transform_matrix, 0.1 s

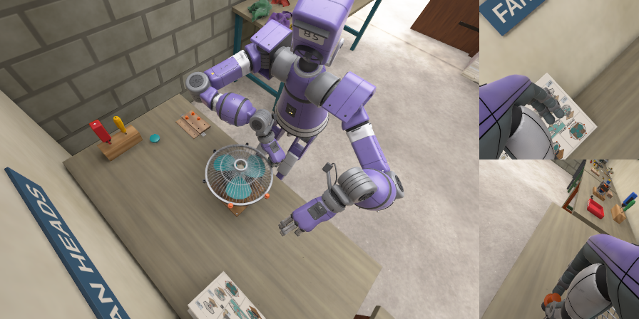R 266 105 197, -1 2 -100, 8 100 2, 2, tips 16 34 125, 16 58 126, 7 45 63, -10 42 56. L 478 320 359, 10 -3 -99, -96 25 -10, 64, tips 15 -7 124, 24 -86 125, 7 -87 125, -10 -40 66. Base. Camera 760 291 1040, -41 -30 -86, -70 71 8
right matrix: -0.996 0.083 -0.012 0.266 0.083 0.996 0.019 0.105 0.014 0.018 -1.000 0.197; gripper: 0.002; thumb: 0.016 0.034 0.125; index: 0.016 0.058 0.126; middle: 0.007 0.045 0.063; ring: -0.010 0.042 0.056
left matrix: -0.253 -0.962 0.101 0.478 -0.967 0.252 -0.029 0.320 0.002 -0.105 -0.994 0.359; gripper: 0.064; thumb: 0.015 -0.007 0.124; index: 0.024 -0.086 0.125; middle: 0.007 -0.087 0.125; ring: -0.010 -0.040 0.066
base: 0.000 0.000 0.000

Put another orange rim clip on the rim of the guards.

right matrix: -0.997 0.083 -0.012 0.265 0.082 0.996 0.019 0.105 0.014 0.018 -1.000 0.197; gripper: 0.003; thumb: 0.015 0.033 0.125; index: 0.016 0.060 0.126; middle: 0.007 0.044 0.063; ring: -0.010 0.043 0.056
left gripper: 0.065; index: 0.024 -0.085 0.125
